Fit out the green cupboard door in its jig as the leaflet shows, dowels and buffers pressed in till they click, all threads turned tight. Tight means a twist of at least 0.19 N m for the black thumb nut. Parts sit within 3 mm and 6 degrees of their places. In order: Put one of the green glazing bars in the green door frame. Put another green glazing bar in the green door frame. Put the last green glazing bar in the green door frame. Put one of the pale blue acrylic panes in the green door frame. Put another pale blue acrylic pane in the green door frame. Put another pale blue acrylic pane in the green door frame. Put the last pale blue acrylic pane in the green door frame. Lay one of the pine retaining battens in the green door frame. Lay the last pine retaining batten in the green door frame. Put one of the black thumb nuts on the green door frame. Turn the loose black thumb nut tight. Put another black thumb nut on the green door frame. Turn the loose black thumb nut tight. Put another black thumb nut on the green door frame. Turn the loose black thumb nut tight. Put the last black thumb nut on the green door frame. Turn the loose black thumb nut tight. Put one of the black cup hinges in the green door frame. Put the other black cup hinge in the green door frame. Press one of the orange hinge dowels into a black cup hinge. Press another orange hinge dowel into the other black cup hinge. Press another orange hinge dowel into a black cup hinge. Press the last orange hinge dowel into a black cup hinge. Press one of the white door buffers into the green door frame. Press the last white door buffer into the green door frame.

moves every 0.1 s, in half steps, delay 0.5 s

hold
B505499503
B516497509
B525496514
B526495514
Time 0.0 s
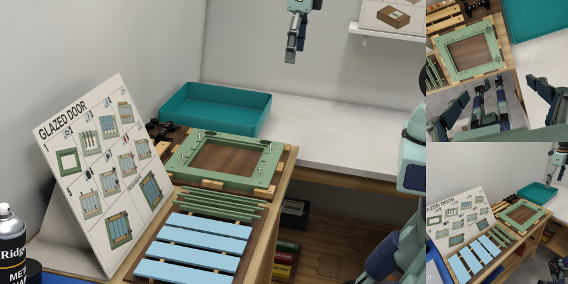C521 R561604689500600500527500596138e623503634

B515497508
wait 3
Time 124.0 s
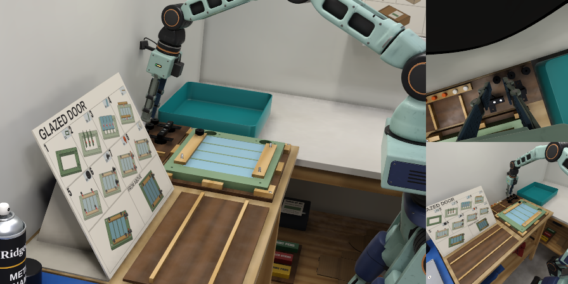C521 R469656708479598505525500597034e557554667

hold
hold
hold
R500510500498500500500
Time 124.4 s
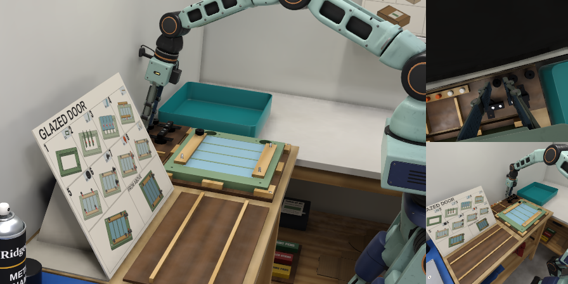C521 R468661708479598505523500597033e556558669

R498520498
R498524500
R500520500
R502512500
R500504500
hold
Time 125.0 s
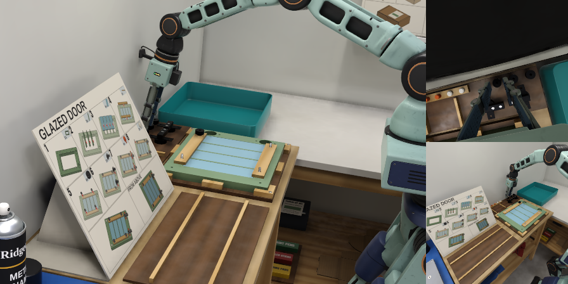C521 R468662708479598504523501597034e556558669

hold
R500500500500500500484
hold
hold
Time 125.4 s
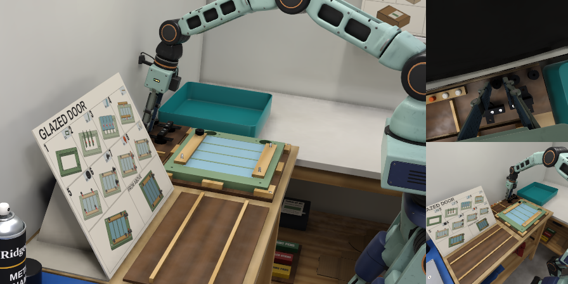C521 R468666708479598504523501597033e555561670

hold
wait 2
R500500500500500500493
hold
hold
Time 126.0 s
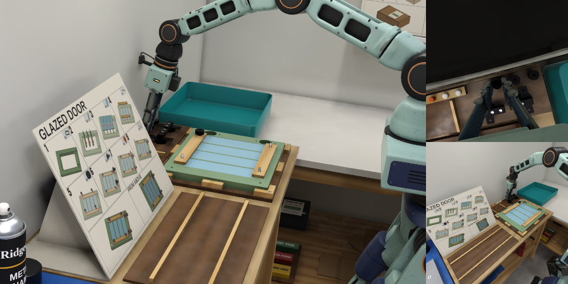C521 R468666708479598504523501597024e555561670

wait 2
R500478500
R501454496500496500500
R512438474500480500500
R527442449500460500500
R537460426500440500500
R545486408500424498500
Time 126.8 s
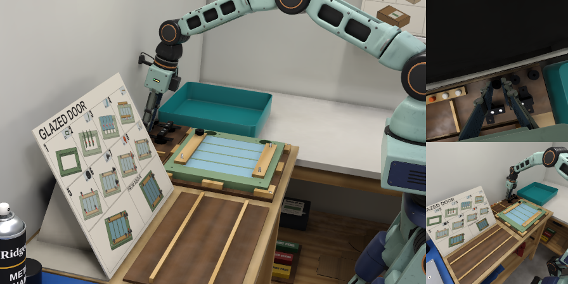C521 R468666708479598504523501597024e555561670

R548500402500418498500
R549500397498418498500
R549498397498418498500
R548498400498418498500
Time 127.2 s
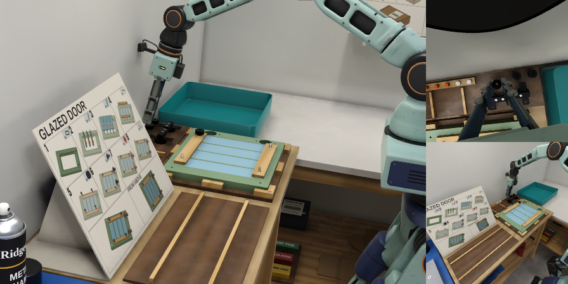C521 R471654702477597501508500600024e560550668

R548500402498420498500
R545500408500424498500
R537506426500438498500
R525508450498458500500
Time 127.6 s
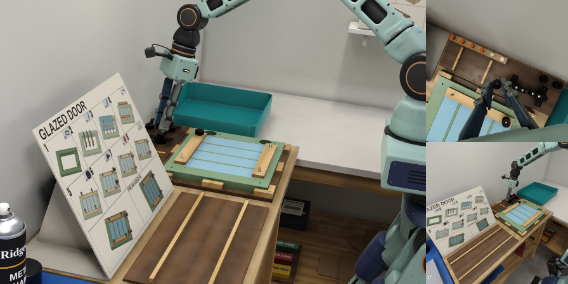C521 R481652681480597489450500587024e568539669

R514508474498478500500
R505506493
hold
hold
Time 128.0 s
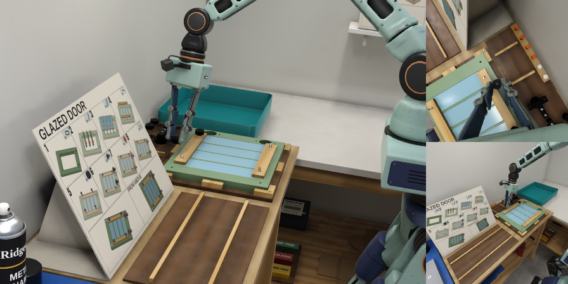C521 R492652659491597480409500542024e572536669

R500500500
hold
hold
hold
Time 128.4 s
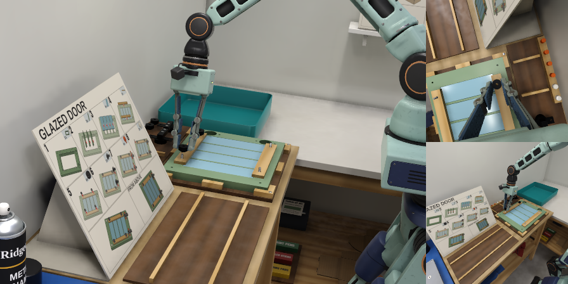C521 R495654652495597478403500523024e572536669

hold
R498508500
R498516500
R498518498
R500514500
R500508500
hold
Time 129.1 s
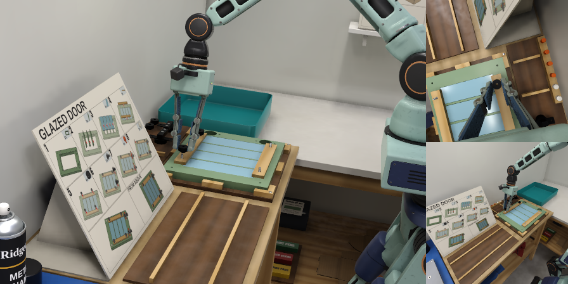C521 R495654652495597478403500523024e571536669

hold
R500504498507464505510
R500504498514428512500
R499502496514414514500
